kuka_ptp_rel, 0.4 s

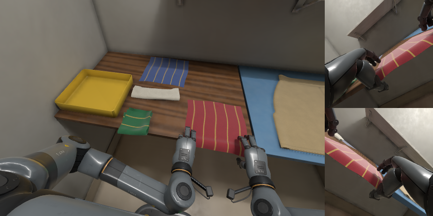R joints 50 83 -122 126 -59 -81 141, 419 -240 2, 68 -1 -74, 74 1 68, 69, tips 17 4 124, 27 89 125, 6 89 124, -13 40 66. L joints 34 29 -97 111 -47 -98 106, 410 -34 2, 66 -1 -75, -75 -2 -66, 69, tips 17 -4 124, 27 -90 125, 6 -89 124, -13 -41 66. Torso joints 597. Base. Head 11 50. Camera 125 15 547, 62 13 -77, 20 -98 0

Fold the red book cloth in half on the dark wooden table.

R: PTP_REL {A1 -3.89, A2 -5.58, A3 1.74, A4 -7.00, A5 -6.07, A6 -9.17, A7 2.85}
R: GRIP(61.9)
R: SET_thumb({thumb_x 0.0, thumb_y 5.0, thumb_z 0.0})
R: SET_index({index_x -0.3, index_y -5.3, index_z -0.1})
R: SET_middle({middle_x 0.0, middle_y -4.1, middle_z -0.2})
R: SET_ring({ring_x 0.0, ring_y 0.0, ring_z -1.2})
L: PTP_REL {A1 0.75, A2 -1.41, A3 -2.32, A4 -7.06, A5 -8.42, A6 -1.39, A7 4.25}
L: GRIP(61.4)
L: SET_thumb({thumb_x 0.3, thumb_y -1.7, thumb_z -0.4})
L: SET_index({index_x -0.1, index_y 0.3, index_z 0.0})
L: SET_middle({middle_x 0.0, middle_y 0.3, middle_z -0.3})
L: SET_ring({ring_x -0.1, ring_y -0.5, ring_z 2.2})
